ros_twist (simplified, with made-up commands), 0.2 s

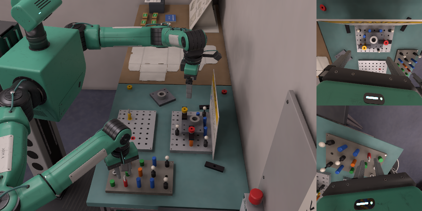R 474 -302 956, 0 0 -100, -77 -64 0, 28. L 651 67 1098, 0 0 -100, 0 -100 0, 110. Camera 790 -939 1886, -20 72 -66, 97 24 -3

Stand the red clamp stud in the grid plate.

right_twist: {linear: {x: -0.002, y: 0.003, z: -0.045}, angular: {x: 0.00, y: 0.00, z: 0.00}}
right_gripper: {position: 0.028}
left_twist: {linear: {x: 0.000, y: 0.000, z: 0.000}, angular: {x: 0.00, y: 0.00, z: 0.00}}
left_gripper: {position: 0.110}
